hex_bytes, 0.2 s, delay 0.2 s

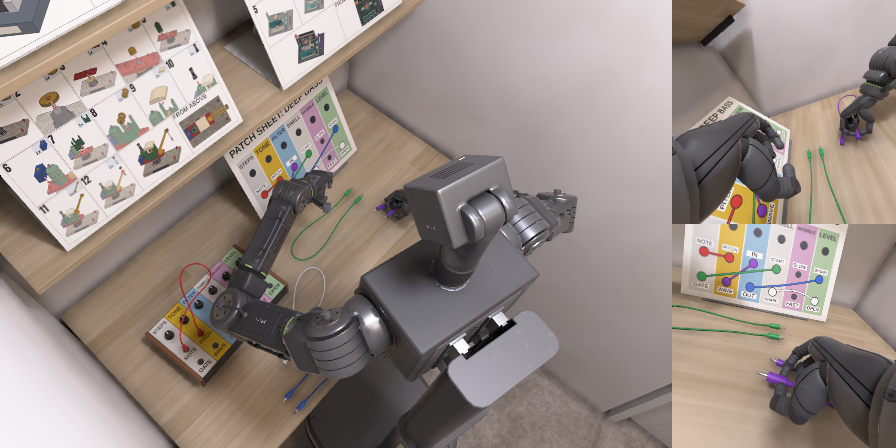R 241 1366 847, -39 89 -25, -54 0 84, 2, tips 15 28 90, 17 47 92, 5 38 53, -8 35 47, -19 35 43. L 44 1183 790, 30 95 12, -28 21 -94, 12, tips 14 -22 90, 14 -57 91, 5 -36 62, -9 -34 55, -18 -32 50. Base. Camera 2187, 5 86 51, 100 -6 0

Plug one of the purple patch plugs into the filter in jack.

84A81D7728147ED7DDFFF8088337E080E7D87D4800800800800800800800800800800800800800800800D96800800800800800800800800800800800800800800800800800800
